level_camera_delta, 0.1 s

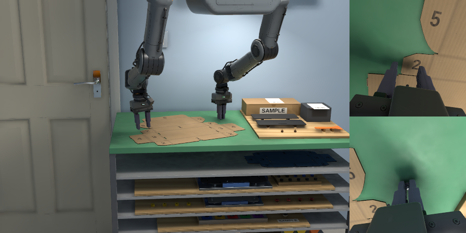R 239 575 2182, 0 100 0, 91 0 40, 10. L -146 559 1956, 7 100 3, 91 -8 40, 40. Base. Camera 1442, 0 25 97, 100 0 0

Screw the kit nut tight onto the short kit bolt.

R500501500500500500530 L500500500 B500500500
